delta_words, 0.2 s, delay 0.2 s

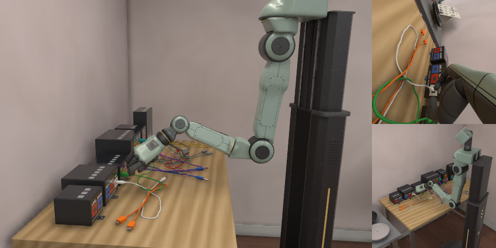R -199 452 1202, -55 79 28, -51 -5 -86, 11, tips 22 35 128, 23 78 131, 8 53 89, -13 49 80. Base. Camera 525, 0 20 98, 100 -1 0

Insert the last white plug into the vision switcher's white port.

R right 36 up 1 away 33 tipnear 4 cw 27 tipright 4 open 1t500500500i500500500m500500500r500500500 B500500500
